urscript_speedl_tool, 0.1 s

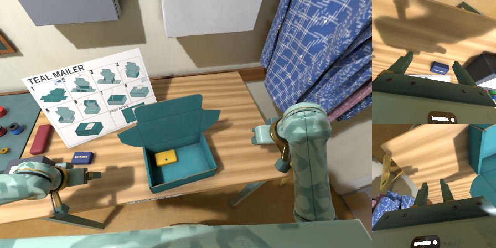R 242 483 279, -2 93 37, -100 0 -6, 31. L -358 586 191, -6 94 34, -99 -1 -15, 100. Base. Camera 1456, 0 82 58, 100 0 0

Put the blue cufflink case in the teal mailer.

speedl(in_tool([0.000, 0.000, 0.000, 0.00, 0.00, 0.00]), a=5) # right
rq_move(184) # right
speedl(in_tool([0.000, 0.000, 0.000, 0.00, 0.00, 0.00]), a=5) # left
rq_move(23) # left
set_base([0.055, 0.209, -0.26])
